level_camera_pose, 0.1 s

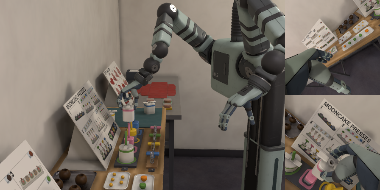R -67 434 1390, -2 97 -24, -100 0 9, 41, tips 12 12 104, 20 65 105, 5 66 105, -8 36 47. L 271 352 953, 0 100 0, 97 0 25, 81, tips 13 10 103, 18 -89 104, 3 -89 105, -11 -90 102. Base. Camera 625, 0 26 96, 100 2 0
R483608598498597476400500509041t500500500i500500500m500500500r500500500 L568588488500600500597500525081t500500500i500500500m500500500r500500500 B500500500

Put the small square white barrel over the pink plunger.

R483609597498597476400500508027t501518497i499492499m499490498
